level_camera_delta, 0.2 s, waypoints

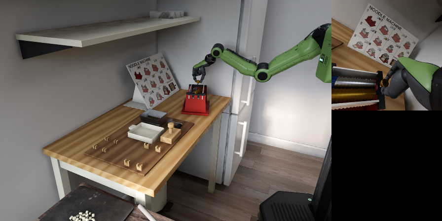R 201 491 1539, -1 100 -1, -79 0 61, 9, tips 15 30 124, 16 63 125, 6 45 62, -10 43 55. Base. Camera 1467, 0 41 91, 100 0 0

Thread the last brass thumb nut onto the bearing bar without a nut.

R500506500500500500491t501513496i502488496m500500500r500500500 B500500500
